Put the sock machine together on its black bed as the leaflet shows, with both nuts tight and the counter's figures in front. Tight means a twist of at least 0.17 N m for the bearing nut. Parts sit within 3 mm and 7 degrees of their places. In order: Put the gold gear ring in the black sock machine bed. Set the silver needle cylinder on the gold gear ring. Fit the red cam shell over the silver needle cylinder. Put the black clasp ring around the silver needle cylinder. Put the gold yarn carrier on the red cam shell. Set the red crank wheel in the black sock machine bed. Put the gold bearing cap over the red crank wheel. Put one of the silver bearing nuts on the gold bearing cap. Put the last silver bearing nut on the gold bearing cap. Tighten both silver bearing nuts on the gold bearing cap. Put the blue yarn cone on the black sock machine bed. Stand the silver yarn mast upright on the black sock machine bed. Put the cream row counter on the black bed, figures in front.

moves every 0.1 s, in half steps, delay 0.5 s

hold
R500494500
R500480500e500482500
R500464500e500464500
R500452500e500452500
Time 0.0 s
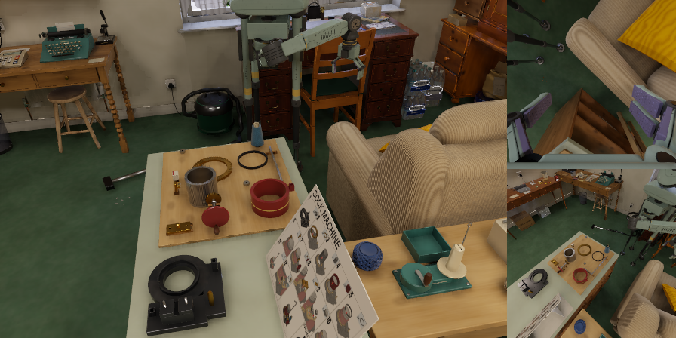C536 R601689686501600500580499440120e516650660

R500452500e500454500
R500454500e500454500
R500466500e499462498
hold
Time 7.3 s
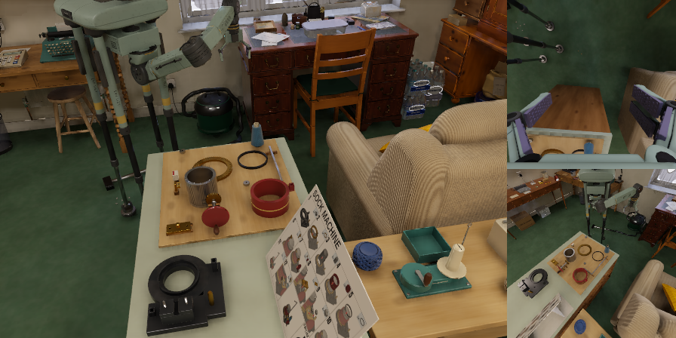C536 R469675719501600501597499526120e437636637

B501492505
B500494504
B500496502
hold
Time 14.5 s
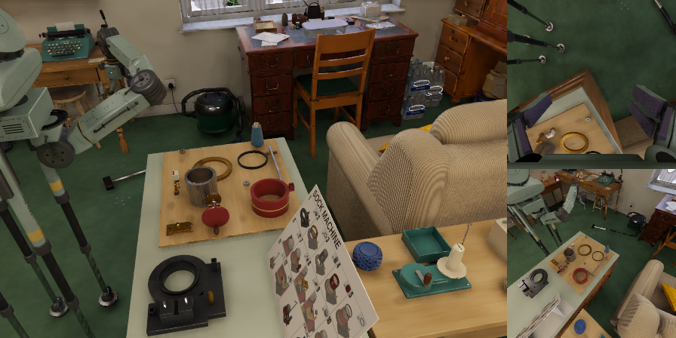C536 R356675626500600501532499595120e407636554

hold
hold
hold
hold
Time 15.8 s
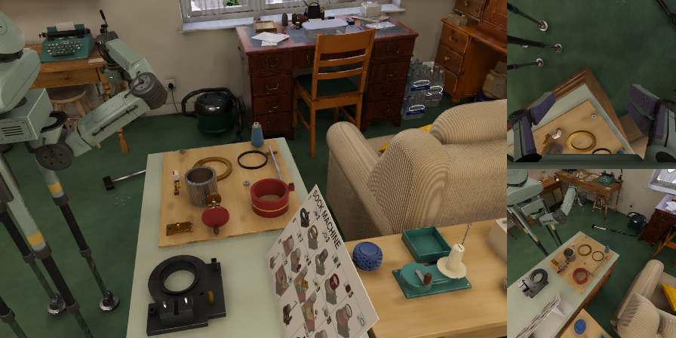C536 R361678620504600505546494589104e410635543

R535516477514538496500e520534462
R535516477514536498500e513522456
R536516478514536498500
R536514478514536498500
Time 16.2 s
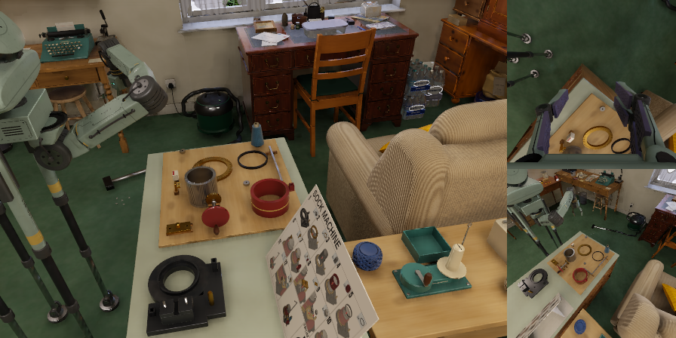C536 R368681615510599511567485572068e412634533

R536516478514536498500
R536516478517536499500
R536516478517536499500
R537514480517536499500
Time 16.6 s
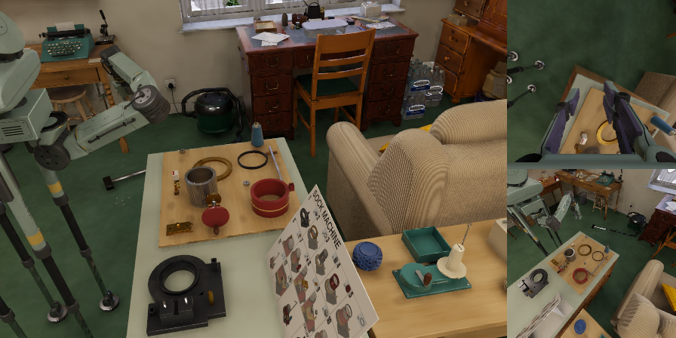C536 R375684610516597517584477550038e415639524

R538516482518536500500
R536516483519534502500
R537516480519534502500
R538514482519534502500
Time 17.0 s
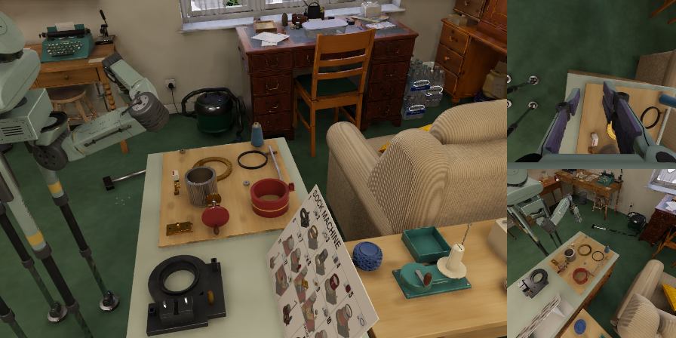C536 R383688606523594523593472523038e415640513

R538516482519534502500e498526459
R539516484520534504500
R539516484519534507500
R539516484518534509500e492518460
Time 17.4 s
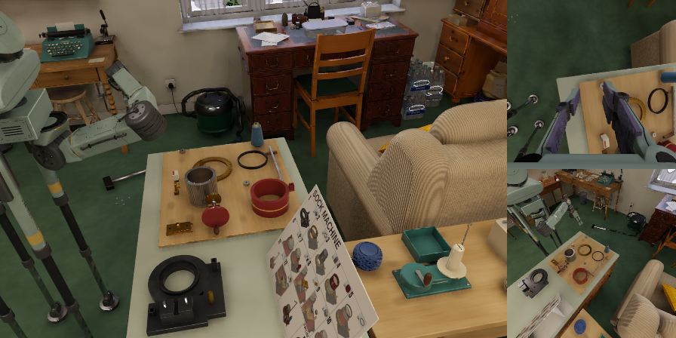C536 R391691602529591529596471495038e414643503

R541516483514534511500e490508460
R541516485513534514500e492512464
R541518485513534514500
R540518486511534515500
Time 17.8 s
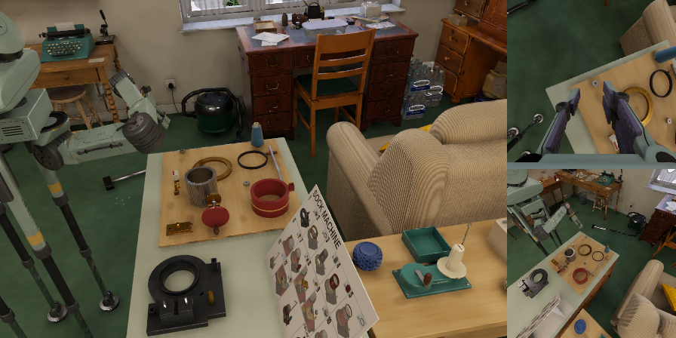C536 R398694598534588533592475471038e414647496

R541516485509534518500
R540514486505534520500
R540516486503534521500
R539518488502534519500
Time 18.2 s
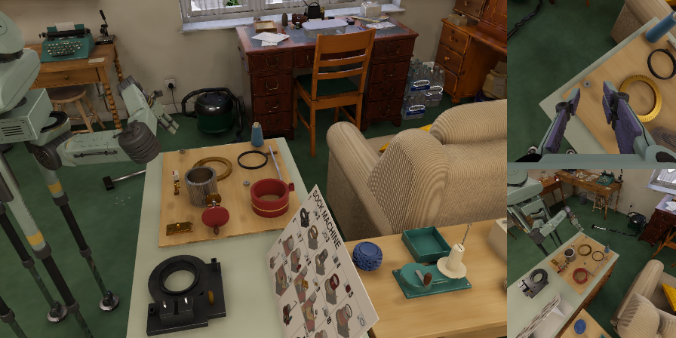C536 R406697595535587534584487447038e412650488

R540516490502534519500
R538514491501534517500
R539516488500536518500
R540516490500536518500
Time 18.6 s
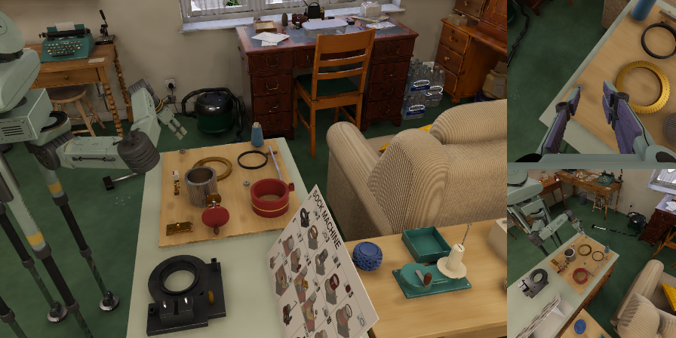C536 R416701592532590531566503425038e412656484

R540516490500536518500
R540516492499536516500
R540516492499536516500
R540516492498536514500
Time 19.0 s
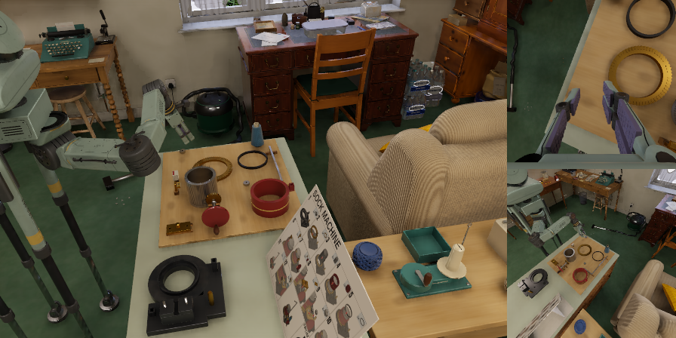C536 R424705589526593525545511411038e412658484

R540516492498536514500
R540516492497536512500
R539514495497536512500
R539514495495536513500
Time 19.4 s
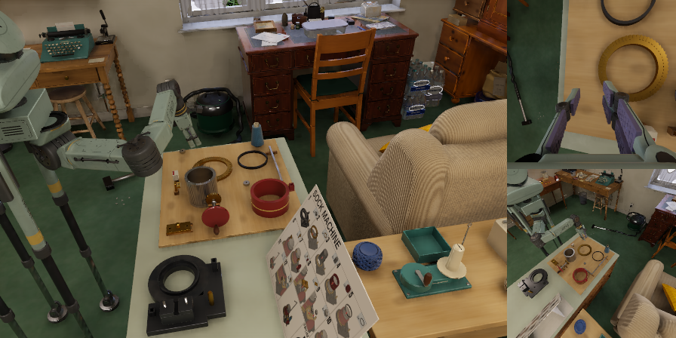C536 R433708587519596518518515403038e414659487

R542516495494538512500
R540518496494538510500
R540518496494538510500
R539520497494536510500
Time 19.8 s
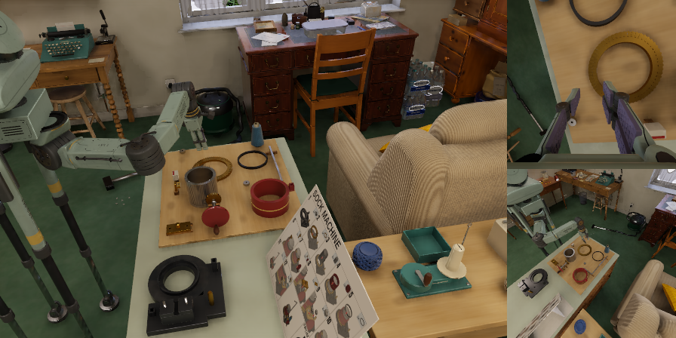C536 R440711586514598513494514401038e415660489

R539520497494536510500
R534528497494530507500
R528532498495522504500
R517524499496512502500
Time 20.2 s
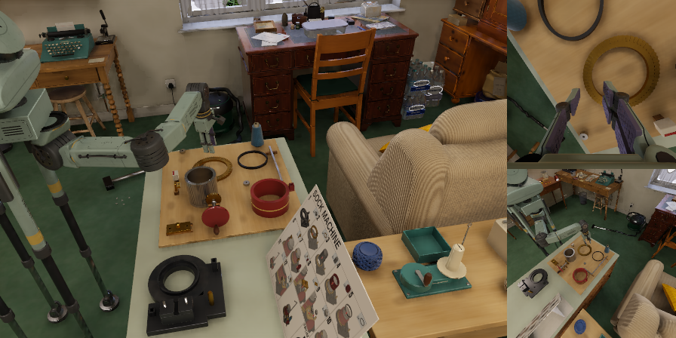C536 R450715585507600506463508407038e417661496

hold
hold
hold
R500518500
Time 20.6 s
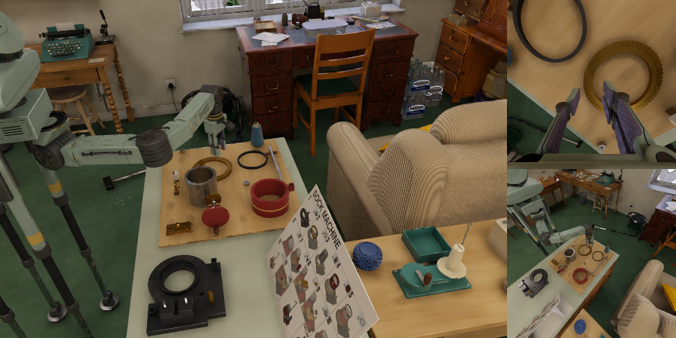C536 R457720584501600501442501418038e419663502

R500536500e501526497
R500542500
R501534502
R500518500
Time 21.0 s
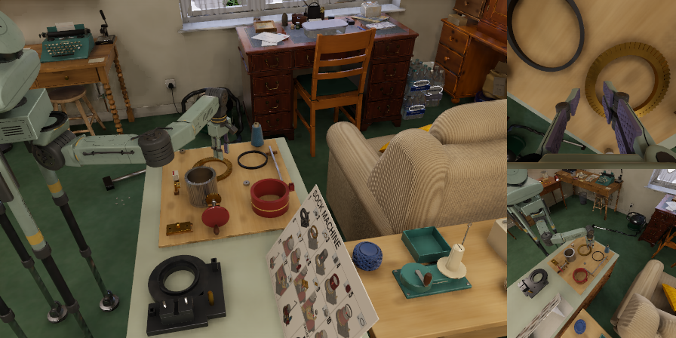C536 R458722584500600500439500420038e419663503

hold
hold
hold
R500500500500500500461
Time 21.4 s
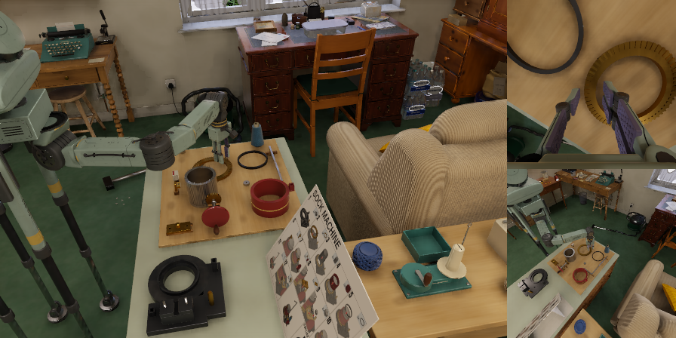C536 R459729584500600500439500420038e419668503

hold
hold
hold
hold
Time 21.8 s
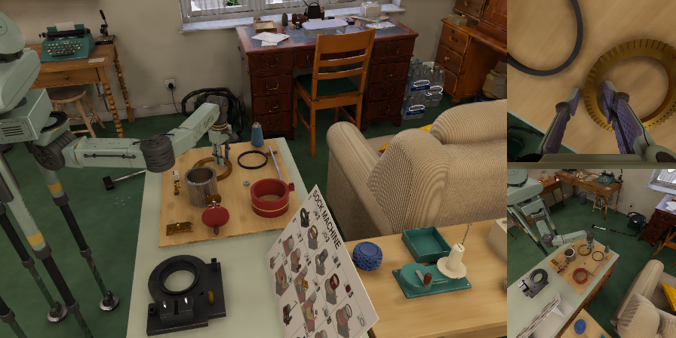C536 R459730584500600500439500420039e419668503

hold
hold
hold
R499490498507500497500
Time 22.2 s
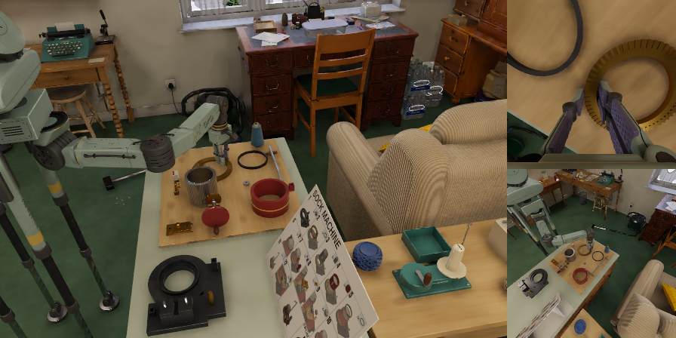C536 R459730584500600500439500420023e419668503

R496480497514500491500
R496466495522502485500
R494458492525502482500
R492452488528502480500
R490452487528500480500
